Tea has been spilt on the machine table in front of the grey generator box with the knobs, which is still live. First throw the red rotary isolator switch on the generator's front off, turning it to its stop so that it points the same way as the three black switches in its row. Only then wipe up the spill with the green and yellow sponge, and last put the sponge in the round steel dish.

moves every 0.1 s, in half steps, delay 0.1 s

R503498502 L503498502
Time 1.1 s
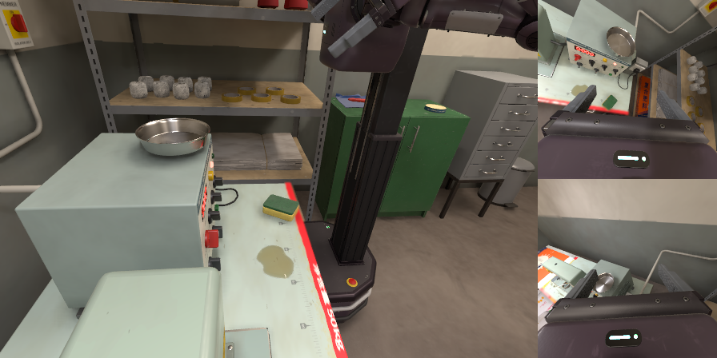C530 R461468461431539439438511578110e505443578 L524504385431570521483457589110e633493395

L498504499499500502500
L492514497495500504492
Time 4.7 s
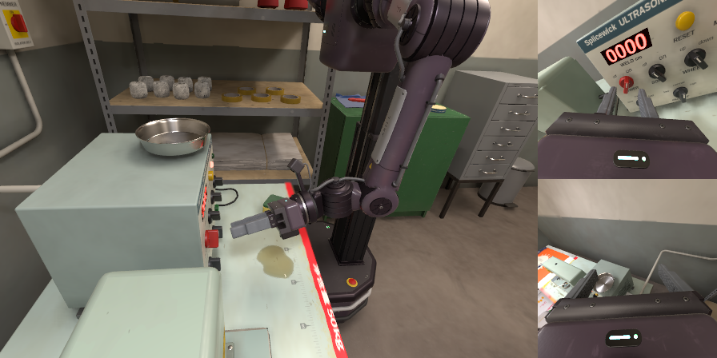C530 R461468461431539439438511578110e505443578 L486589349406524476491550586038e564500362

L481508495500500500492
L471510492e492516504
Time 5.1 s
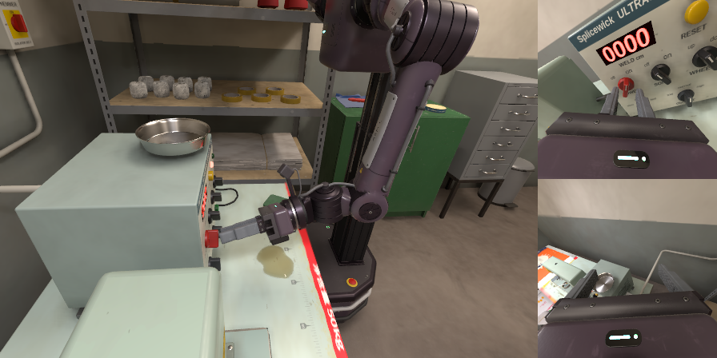C530 R461468461431540439438511578110e505443578 L481592347406524477491550586029e561502363

L484502498e495508504
L494498501e499504502
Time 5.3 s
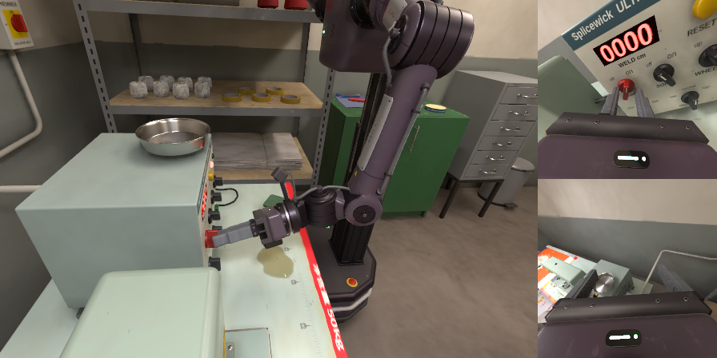C530 R460468461431539439438511578110e506443578 L478592346406524478492550586029e561504363

hold
hold
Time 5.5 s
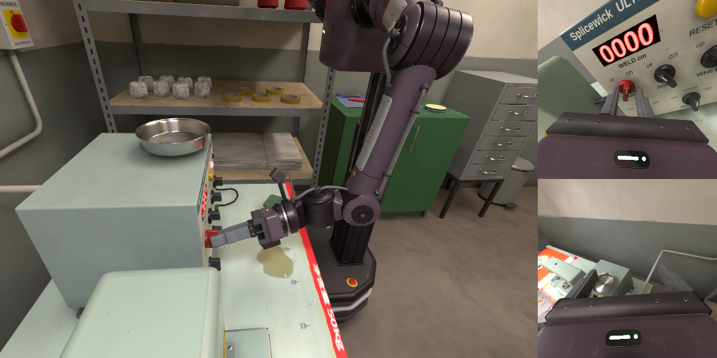C530 R461468461431540439438511578110e505443578 L478593346406524477492550586029e561504363

L502498501500500500478
hold
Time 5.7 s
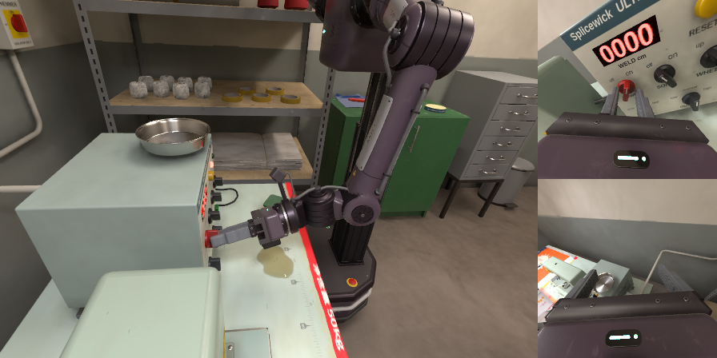C530 R461468461431539439438511578110e505443578 L478592346406524477492550586029e561504363

hold
L502496504
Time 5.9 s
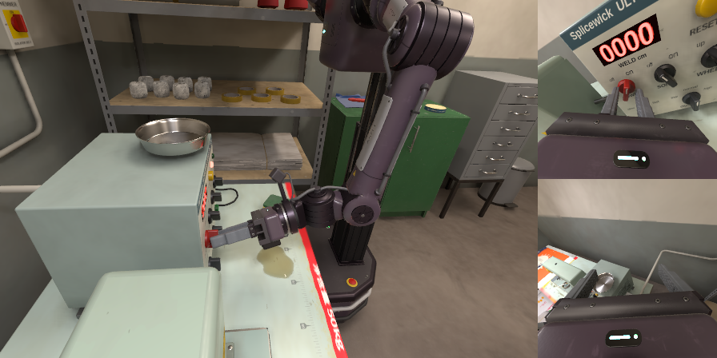C530 R461468461431539439438511578110e505443578 L478593346406524478492550586024e561504363

hold
hold
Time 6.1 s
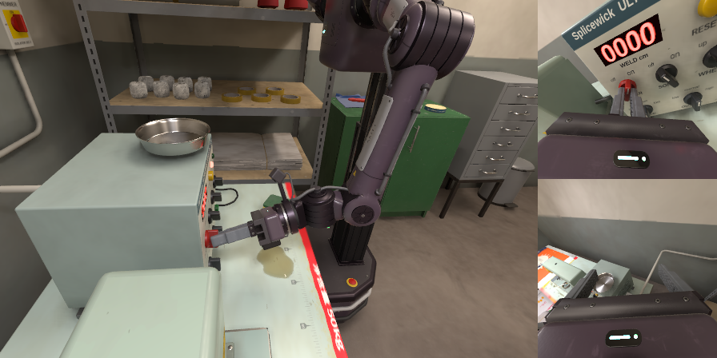C530 R461468461431540439438511578110e505443578 L478592345406524477492550586010e561504363

hold
L502498507500500500497
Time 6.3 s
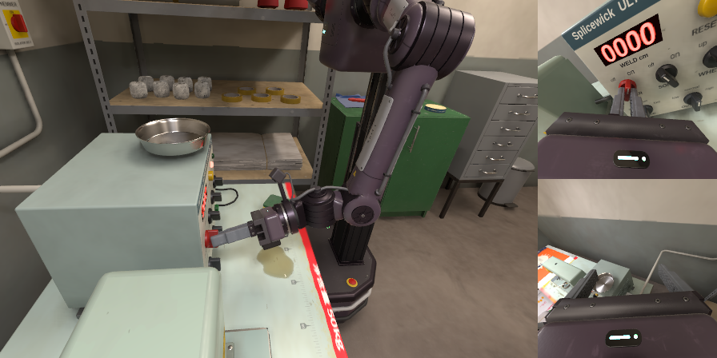C530 R461468461431540439438511578110e505443578 L478592345406524477491550586010e561504363

hold
hold
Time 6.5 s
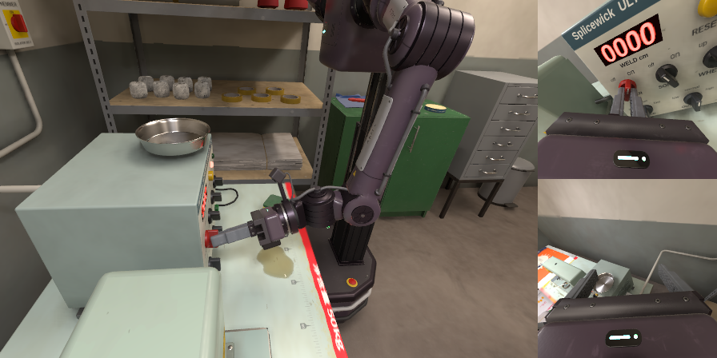C530 R461468461431540439438511578110e505443578 L478592345406524477491550586010e561504363

L502500507518498504500
L502500507537492508500e513508500
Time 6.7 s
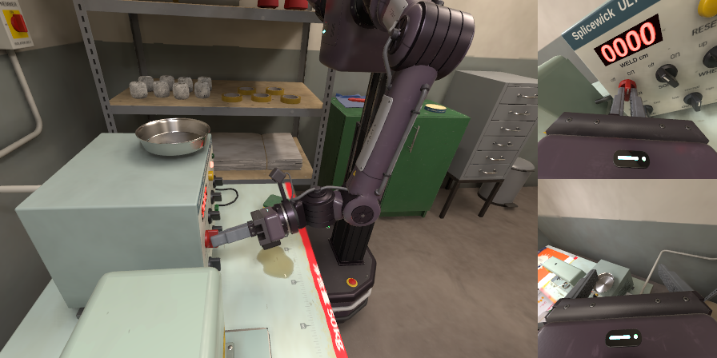C530 R461468461431540439438511578110e505443578 L478592345406524477491548587010e561504363

L502498507553486513500
L502498507566482516500
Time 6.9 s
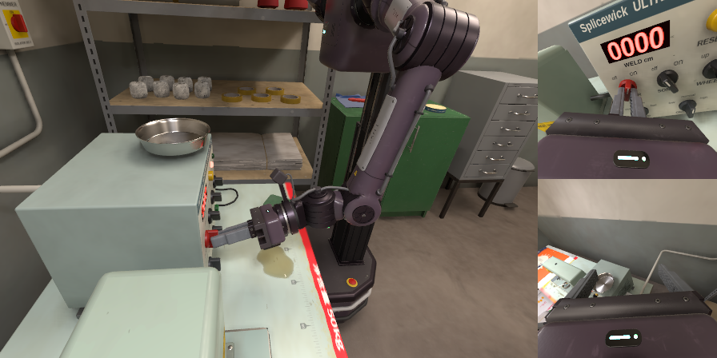C530 R461468461431539439438511578110e505443578 L478592345406524478486533594010e563504363

L502498507572480518500
L502498504572480518504
